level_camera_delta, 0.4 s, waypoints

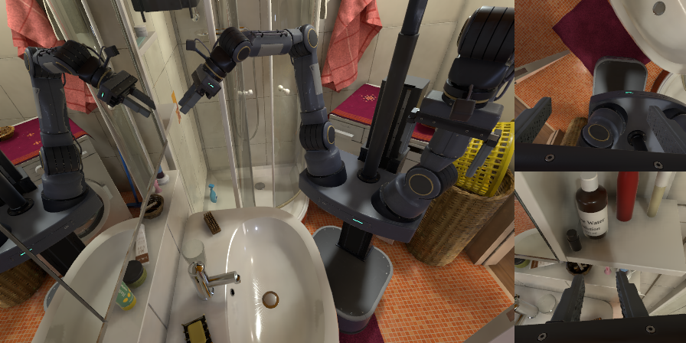R -234 350 715, -73 64 -23, -31 0 95, 36. L 334 344 418, 0 100 0, -75 0 66, 110. Camera 823, -4 65 76, 100 6 0

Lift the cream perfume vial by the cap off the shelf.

R418465562493519531500 L500500500
